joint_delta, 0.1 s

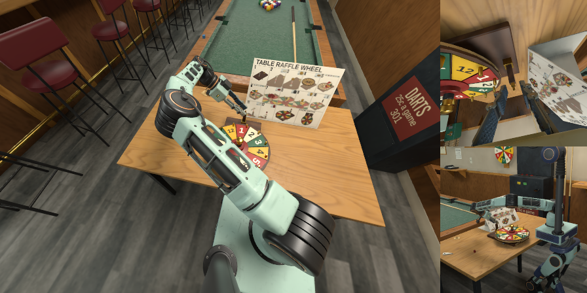R joints -66 74 -63 66 15 84 107, 538 171 127, 1 -75 -66, 100 1 1, 34. Torso joints 340. Base. Camera -14 151 661, 50 12 -86, 24 -97 0

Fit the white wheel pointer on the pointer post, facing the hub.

R499469487493481528483500 B500500500
